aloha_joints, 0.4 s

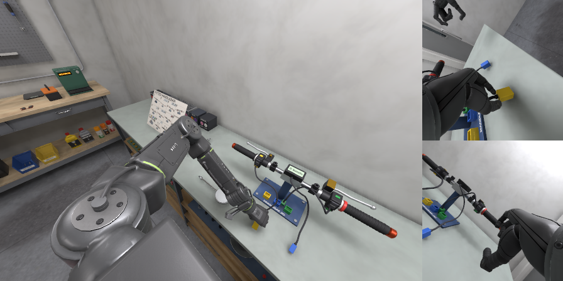R joints 5 75 -62 135 -57 -50 110, 390 -212 159, 62 17 -77, 74 19 64, 31, tips 12 9 91, 13 69 91, 5 36 62, -8 34 55, -18 32 50. L joints 81 38 -131 107 9 -15 40, 426 80 38, 31 1 -95, -9 100 -2, 7, tips 13 -26 104, 13 -54 105, 5 -36 62, -8 -34 55, -18 -33 50. Torso joints 871. Base. Head 43 40. Camera 115 58 691, 56 53 -64, 69 -73 0
[1.406, 0.662, -2.291, 1.868, 0.158, -0.269, 0.705, 0.08, 0.013, -0.026, 0.104, 0.013, -0.054, 0.105, 0.005, -0.036, 0.062, -0.008, -0.034, 0.055, -0.018, -0.033, 0.050, 0.086, 1.317, -1.081, 2.358, -0.994, -0.870, 1.913, 0.39, 0.012, 0.009, 0.091, 0.013, 0.069, 0.091, 0.005, 0.036, 0.062, -0.008, 0.034, 0.055, -0.018, 0.032, 0.050, 0.871, 0.000, 0.000, 0.000, 0.758, 0.695]

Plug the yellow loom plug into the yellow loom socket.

[1.406, 0.662, -2.291, 1.868, 0.158, -0.269, 0.705, 0.00, 0.014, -0.032, 0.102, 0.014, -0.049, 0.104, 0.005, -0.037, 0.057, -0.008, -0.034, 0.051, -0.018, -0.033, 0.047, 0.086, 1.317, -1.081, 2.358, -0.994, -0.870, 1.913, 0.39, 0.013, 0.009, 0.091, 0.013, 0.070, 0.091, 0.005, 0.036, 0.062, -0.008, 0.034, 0.055, -0.018, 0.032, 0.049, 0.871, 0.000, 0.000, 0.000, 0.758, 0.695]
